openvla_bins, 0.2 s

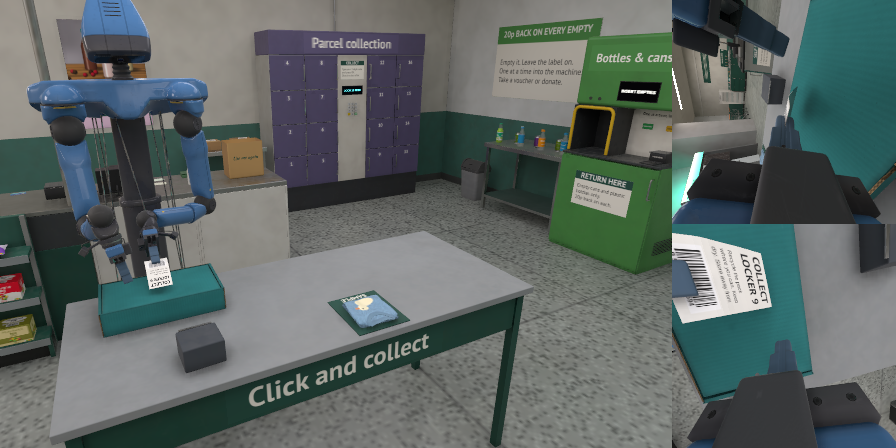R -693 183 1471, 27 93 25, 44 11 -89, 0. L -643 134 1580, 41 67 -62, -19 73 66, 0. Base. Camera 830, -1 -94 -34

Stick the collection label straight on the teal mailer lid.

134 127 132 127 127 131 0 128 132 128 128 128 128 6 128 128 128
